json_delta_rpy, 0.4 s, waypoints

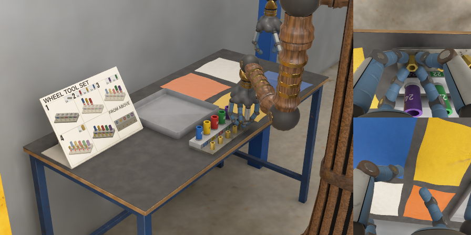R 572 -482 233, 0 0 -100, 56 83 0, 50, tips 0 -35 179, 146 0 158, 0 35 179, -146 0 158. L 453 -86 42, 6 1 -100, -72 69 -4, 24, tips 0 22 179, 22 0 179, 0 -21 178, -22 0 179. Base. Camera -614 1698 1166, 55 -69 -47, -78 -63 0

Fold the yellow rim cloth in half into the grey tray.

{"right": {"thumb": {"thumb_x": 0.0, "thumb_y": -0.1, "thumb_z": 0.0}, "index": {"index_x": 0.3, "index_y": 0.0, "index_z": -0.2}, "middle": {"middle_x": 0.0, "middle_y": -0.4, "middle_z": 0.1}, "ring": {"ring_x": -0.3, "ring_y": 0.0, "ring_z": 0.1}}, "left": {"position": {"x": 0.2, "y": 0.2, "z": 8.2}, "grip": 0.25, "thumb": {"thumb_x": 0.0, "thumb_y": 14.3, "thumb_z": -0.1}, "index": {"index_x": 14.5, "index_y": 0.0, "index_z": -0.1}, "middle": {"middle_x": 0.0, "middle_y": -15.1, "middle_z": 0.2}, "ring": {"ring_x": -14.7, "ring_y": 0.0, "ring_z": 0.0}}, "base": {"forward": -0.2, "left": -0.1, "turn_left": 0.0}}
